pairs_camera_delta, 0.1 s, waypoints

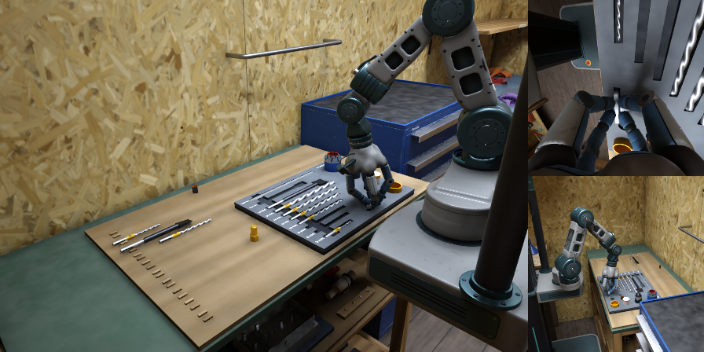R 299 61 1066, 28 90 34, 4 -36 93, 15, tips 0 -15 156, 17 0 157, 0 19 157, -14 0 156. Base. Camera 567, -3 -91 -42

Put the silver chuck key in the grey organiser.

position x=-2 y=+2 z=+2 rotation rx=-1.5 ry=-1.0 rz=+2.8 grip=-14 thumb thumb_x=+1 thumb_y=+17 thumb_z=-10 index index_x=-35 index_y=+2 index_z=-24 middle middle_x=+3 middle_y=-32 middle_z=-21 ring ring_x=+22 ring_y=+2 ring_z=-13 | base forward=+0 left=+0 turn_left=+0.0
